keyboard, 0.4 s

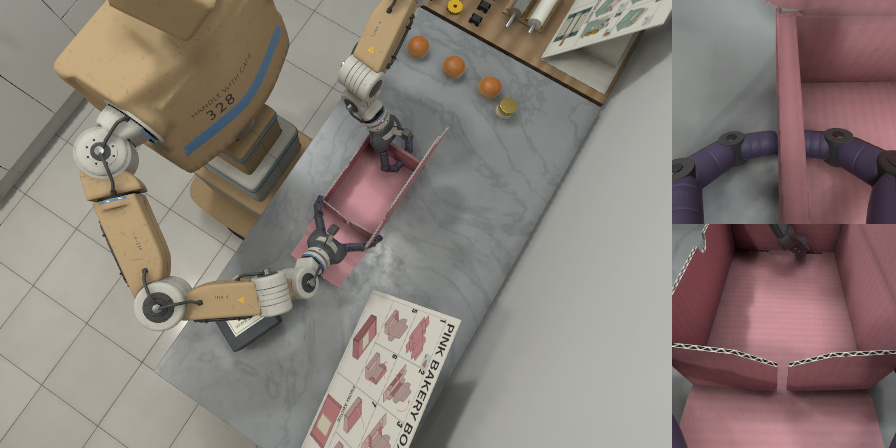R 34 1022 210, 48 53 69, 82 0 -57, 126, tips 0 -86 139, 0 85 140. L 176 1056 361, 52 75 -41, -57 -6 -82, 5, tips 0 12 128, 0 -10 130. Base. Camera 1068, 0 98 19, 100 0 0

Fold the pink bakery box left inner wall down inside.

R> thumb 0 -4 -2 index 0 5 -3 L> d1 r10 z4 thumb 0 3 0 index 0 -5 1
